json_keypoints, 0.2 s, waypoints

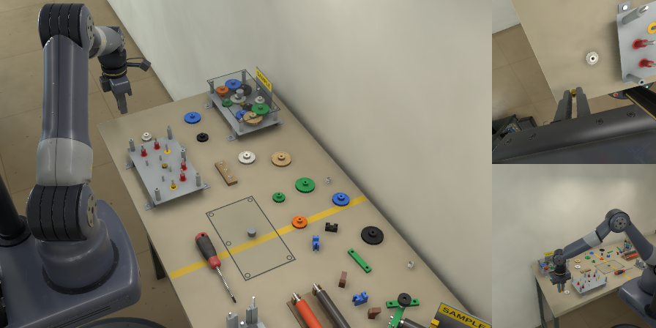R 300 496 910, -1 0 -100, 1 -100 0, 11. Base. Camera 78 -800 1907, 31 65 -70, 90 -43 -1
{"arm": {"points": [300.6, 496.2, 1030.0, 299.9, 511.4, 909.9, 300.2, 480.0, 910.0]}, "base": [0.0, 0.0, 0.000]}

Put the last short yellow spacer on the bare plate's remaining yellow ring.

{"arm": {"points": [316.3, 455.6, 1050.3, 315.6, 464.7, 930.2, 315.8, 444.7, 930.4]}, "base": [0.0, 0.2, 0.000]}
